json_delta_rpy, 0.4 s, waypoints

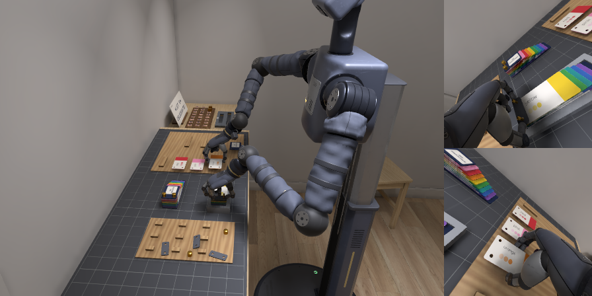R 459 -247 41, 0 0 -100, 100 -4 0, 55, tips 15 12 125, 24 81 125, 6 82 125, -10 41 60, -22 40 55. L 433 74 62, 0 1 -100, -100 5 0, 33, tips 16 -14 109, 16 -79 109, 6 -43 68, -10 -41 60, -22 -41 55. Base. Camera 390 1066 802, 3 -88 -47, -100 -3 0

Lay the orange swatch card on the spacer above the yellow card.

{"right": {"position": {"x": -0.1, "y": 0.6, "z": 18.4}, "rotation": {"roll": -0.1, "pitch": 0.0, "yaw": 0.0}, "grip": 0.42, "thumb": {"thumb_x": 0.1, "thumb_y": 5.1, "thumb_z": -0.1}, "index": {"index_x": -0.3, "index_y": -2.2, "index_z": -0.1}, "middle": {"middle_x": 0.0, "middle_y": -2.4, "middle_z": -0.3}, "ring": {"ring_x": -0.1, "ring_y": 0.1, "ring_z": -0.2}, "little": {"little_x": 0.2, "little_y": 0.0, "little_z": 0.0}}, "left": {"position": {"x": -0.6, "y": -0.4, "z": -7.7}, "rotation": {"roll": 0.0, "pitch": -0.1, "yaw": 0.0}, "grip": 0.18, "thumb": {"thumb_x": -0.2, "thumb_y": -3.3, "thumb_z": -0.7}, "index": {"index_x": 0.3, "index_y": 4.0, "index_z": -1.6}, "middle": {"middle_x": 0.0, "middle_y": 0.0, "middle_z": -0.1}, "ring": {"ring_x": -0.1, "ring_y": -0.2, "ring_z": -0.3}, "little": {"little_x": 0.3, "little_y": 0.0, "little_z": 0.0}}}
